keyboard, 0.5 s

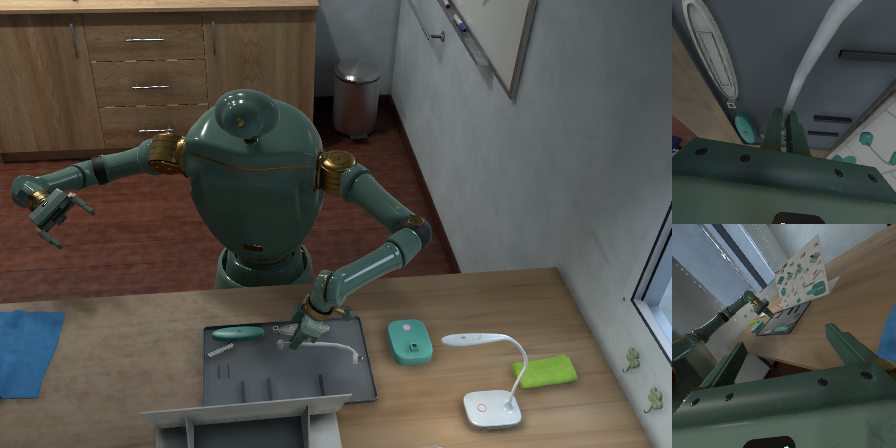R -633 1301 1527, 78 7 -62, -59 40 -70, 110. L -37 1425 1262, -40 92 -1, -3 -3 -100, 8. Base. Camera 1494, 3 63 77, 100 -5 0

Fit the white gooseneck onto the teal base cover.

L> d65 r32 s49 k6 e26 l14 x8
